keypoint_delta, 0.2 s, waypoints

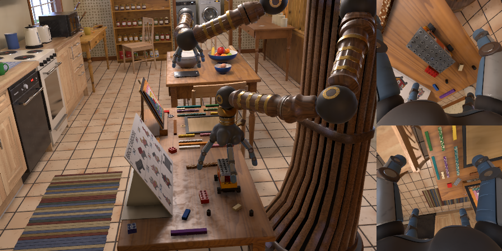R -18 523 2236, 0 100 0, -83 0 -56, 195, tips 0 -110 179, 109 0 179, 0 109 179, -109 0 179. L 125 713 1265, 0 100 1, 100 0 6, 195, tips 0 111 179, 146 0 157, 0 -109 179, -144 0 160. Base. Camera 1598, -2 39 92, 100 4 0

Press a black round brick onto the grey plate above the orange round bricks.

R500500500t500500500i500500500m500500500r500500500 L501499498485500498516500502t500486500i500500500m500510500r498500498 B500500500
